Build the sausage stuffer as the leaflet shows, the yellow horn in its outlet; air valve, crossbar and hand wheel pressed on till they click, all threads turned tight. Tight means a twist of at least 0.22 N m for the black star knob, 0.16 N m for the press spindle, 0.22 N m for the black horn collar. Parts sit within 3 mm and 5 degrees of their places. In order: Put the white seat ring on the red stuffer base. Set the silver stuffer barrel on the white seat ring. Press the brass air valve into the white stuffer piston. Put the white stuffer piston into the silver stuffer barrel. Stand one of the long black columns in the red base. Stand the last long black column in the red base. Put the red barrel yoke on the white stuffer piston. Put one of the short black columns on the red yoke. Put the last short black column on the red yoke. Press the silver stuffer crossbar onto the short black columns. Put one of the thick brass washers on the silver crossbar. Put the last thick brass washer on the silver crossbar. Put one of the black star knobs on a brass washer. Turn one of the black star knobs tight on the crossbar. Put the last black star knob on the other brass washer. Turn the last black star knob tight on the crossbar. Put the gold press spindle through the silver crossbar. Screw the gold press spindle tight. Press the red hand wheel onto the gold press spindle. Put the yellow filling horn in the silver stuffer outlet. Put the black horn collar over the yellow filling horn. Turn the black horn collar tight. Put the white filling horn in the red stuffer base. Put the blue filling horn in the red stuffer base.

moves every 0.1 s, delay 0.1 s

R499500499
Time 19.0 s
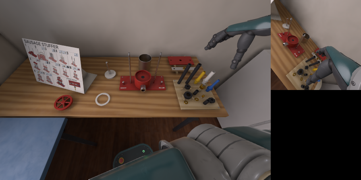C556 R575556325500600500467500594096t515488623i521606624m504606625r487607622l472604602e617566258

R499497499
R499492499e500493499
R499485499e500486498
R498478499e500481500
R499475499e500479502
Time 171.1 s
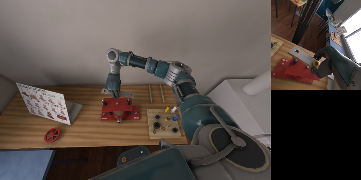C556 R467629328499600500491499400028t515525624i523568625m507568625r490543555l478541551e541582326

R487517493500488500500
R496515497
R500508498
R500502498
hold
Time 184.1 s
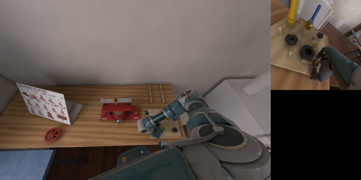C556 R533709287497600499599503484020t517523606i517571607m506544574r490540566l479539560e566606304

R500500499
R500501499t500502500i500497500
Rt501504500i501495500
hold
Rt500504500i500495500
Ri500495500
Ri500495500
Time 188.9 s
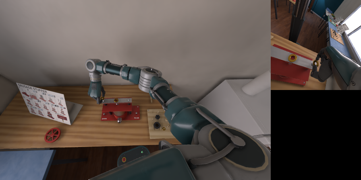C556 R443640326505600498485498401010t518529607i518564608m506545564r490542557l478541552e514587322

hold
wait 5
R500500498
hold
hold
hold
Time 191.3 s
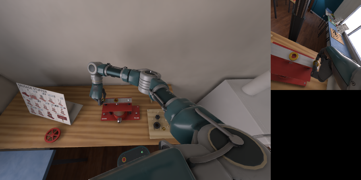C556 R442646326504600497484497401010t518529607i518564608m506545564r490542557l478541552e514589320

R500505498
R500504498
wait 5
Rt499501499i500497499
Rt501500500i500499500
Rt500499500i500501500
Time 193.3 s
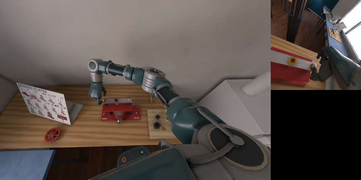C556 R446638324504600497476498403020t517522607i517571608m506544573r490541562l478540557e522588323

R544501471500533500500r500500502l501500501
R545505470500533500500r500500502
R544510471500533500500r500500502
R543515472500533500500l500499501
R543520474500533500500
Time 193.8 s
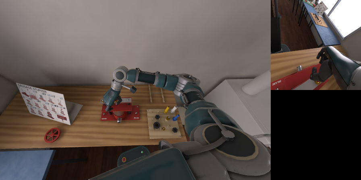C556 R468638310502600496426499433021t517522607i517571608m506544574r490541565l479540559e561594316

R544525477500533500500
R545531479500534499500
R545538482501533499500
R543542484501533500500
R543543487501533500500
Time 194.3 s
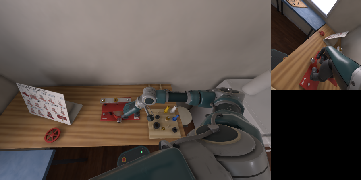C556 R491653299500600495401500489021t517522607i517571608m506544574r490541566l478539560e594590294

R542540489501532499500
R540536491502531499500
R538532493502531499500
R537529495501531499500
R537527497501532500500
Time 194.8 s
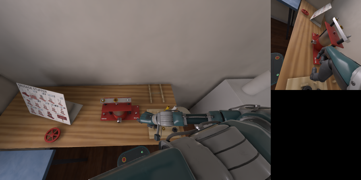C556 R513673294498600496412500548021t517522607i517571608m506544574r490541566l478539560e607587272

R538525499502533499500e506506456
R539524499502533499500
R539523500501534499500
R539523501501535498500
R538523501501534498500
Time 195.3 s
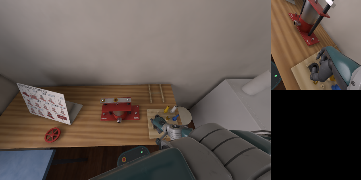C556 R534686293496600497454500589021t517522607i517571608m506544574r490541566l478539560e610590249

R536524501501532498500
R530524501501527498500
R522523501501520499500e485517479
R511520500500511499500e488514490
R502516501e491512496
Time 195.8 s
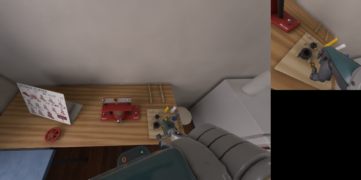C556 R551699294496600500504500600021t517522607i517571608m506544574r490541566l478539560e603599230

R498510501
hold
hold
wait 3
R499500501
hold
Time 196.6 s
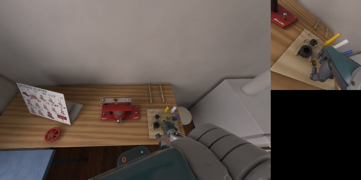C556 R552703294497600500508500600021t517522607i517571608m506544574r490541566l478539560e600602228

hold
hold
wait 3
R500506503
R501511505
R501511504
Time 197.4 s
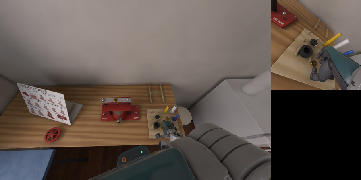C556 R552706295497600500508500600021t517522607i517571608m506544574r490541566l478539560e599604229

R500509502
hold
R499501500
R499500500
hold
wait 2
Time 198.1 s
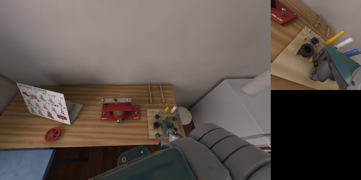C556 R553708296497600500508500600021t517522607i517571608m506544574r490541566l478539560e597605229

R499500500
R499501500
Rt500503500i500497500
Rt501505500i501495500
R499500500i501495500
Ri501495500
Rt500502500i500495500
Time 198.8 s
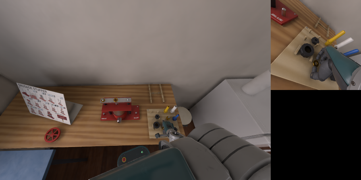C556 R553708296497600500508500600015t517526607i518567608m506544574r490541566l478539560e597605229

Ri500495500
Rt500502500i500495500
Rt500503500
Rt500501498i501498498
Rt500504497i501496497m500500497r500500497l501500498
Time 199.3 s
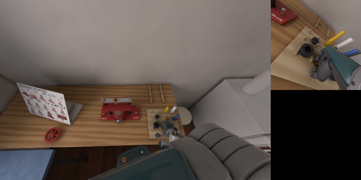C556 R553708296497600500508500600010t517528607i518562609m506544574r490541566l478539560e597605229

R499501500
Rt500504498i500494498m500500497r500500497l501501497
Ri501494498m500500497r500500497l501500497
hold
Rm500500497r500500497l500500498
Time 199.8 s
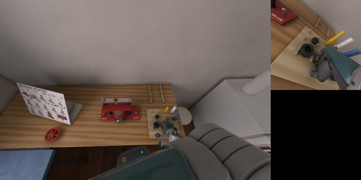C556 R553708296497600500508500600010t518529607i518563608m506544570r490541563l479539557e597606229

R499498500
R497488501m500500497r500501497l500501498
R494476504
R483464510500500501500
R470456516i501493497m500501498r500501499l500501499e510492520
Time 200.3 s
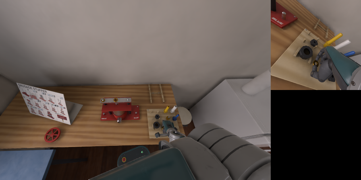C556 R551703297497600500508500600010t518529607i518563609m506544566r490541559l479540553e599603230

R461454521e504500525
R458455523
R457455523499500501500
R457454524
R458454525500500501500e482523528
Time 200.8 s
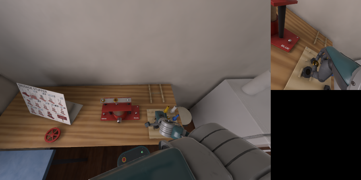C556 R530676308495600500508501600010t518529607i518563609m506545564r490542558l478541553e598608243

R459454525500500502500e477524531
R460453526500500502500e472525534
R460453525500500502500e465525537
R456454521500500502500e456526539
R452457517e447524541
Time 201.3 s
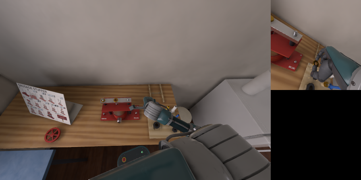C556 R511654321493600500507501600010t518529607i518563609m506545564r490542558l478541553e585619257

R452463513e445519539
R456470509e448512534
R465484506e461507523
R474498503
R486509501
